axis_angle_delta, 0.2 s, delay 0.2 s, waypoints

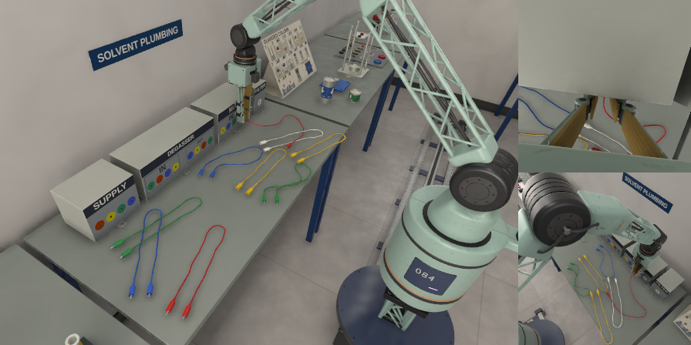R -103 -873 892, 0 0 -100, -100 0 0, 29. Camera 959 -192 1651, -67 -37 -65, -52 85 5

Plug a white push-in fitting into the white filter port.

position: 0.1 3.6 2.0; rotation: 0.89 -0.31 0.32 0.3
